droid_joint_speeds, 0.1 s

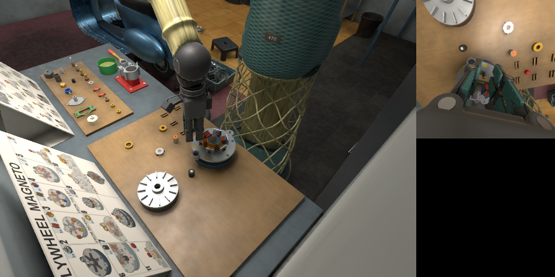R joints 131 19 38 110 -57 -50 110, 681 -60 126, 0 0 -100, -75 -66 0, 25. Torso joints 683. Base. Camera 1115 208 655, -60 -30 -74, -48 88 3

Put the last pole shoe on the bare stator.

[-0.01, -0.01, -0.01, 0.00, -0.01, 0.02, 0.01, 1.00, 0.000, 0.000, 0.000, 0.00]
